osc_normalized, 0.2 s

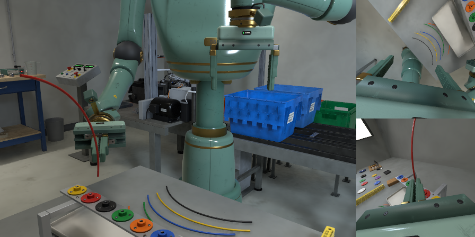R 505 -250 184, 96 23 -15, 23 -97 1, 3. L 410 43 315, 0 0 -100, 0 -100 0, 110. Camera 1086 -68 404, -97 -4 -24, -4 100 0

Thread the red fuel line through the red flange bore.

[0.089, -0.072, -0.039, 0.006, -0.029, 0.007, 1.00, 0.000, 0.000, 0.000, 0.000, 0.000, 0.000, -1.00]
